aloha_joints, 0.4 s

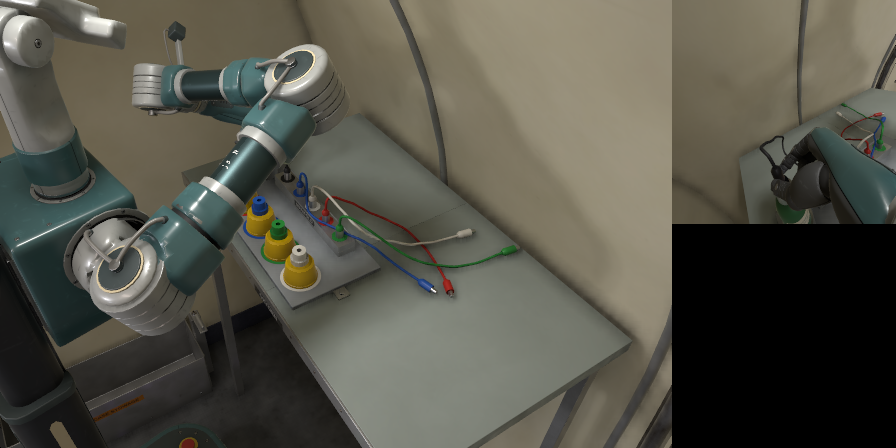R joints 114 -5 -98 111 -124 108 3, 477 178 191, 67 42 -61, 56 -82 5, 1, tips 16 36 125, 15 59 126, 7 44 64, -9 41 58, -20 38 54. Torso joints 628. Base. Camera -93 -688 794, 50 55 -67, 74 -67 0
[1.987, -0.081, -1.703, 1.929, -2.159, 1.889, 0.047, 0.01, 0.016, 0.036, 0.125, 0.015, 0.059, 0.126, 0.007, 0.044, 0.064, -0.009, 0.041, 0.058, -0.020, 0.038, 0.054, 0.628, 0.000, 0.000, 0.000]

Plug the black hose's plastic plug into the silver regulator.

[1.963, -0.085, -1.714, 1.929, -2.180, 1.892, 0.054, 0.00, 0.017, 0.052, 0.119, 0.018, 0.043, 0.121, 0.007, 0.044, 0.064, -0.010, 0.041, 0.058, -0.020, 0.038, 0.055, 0.629, 0.000, 0.000, 0.000]
